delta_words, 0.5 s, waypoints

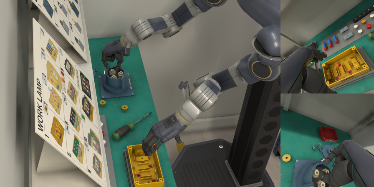R -75 1240 1399, 0 100 0, -95 0 30, 9, tips 15 30 124, 15 64 125, 7 43 73, -10 40 66, -21 39 60. L 109 1208 985, 0 100 0, 96 0 27, 96, tips 15 12 123, 21 -106 124, 4 -106 125, -13 -107 122, -28 -104 102. Base. Camera 2146, 2 70 71, 100 -3 0

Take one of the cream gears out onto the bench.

R right 6 down 4 tipaway 0 close 1t500500500i500499500m500500501r500500499l500500500 L right 0 tipaway 0 B500500500
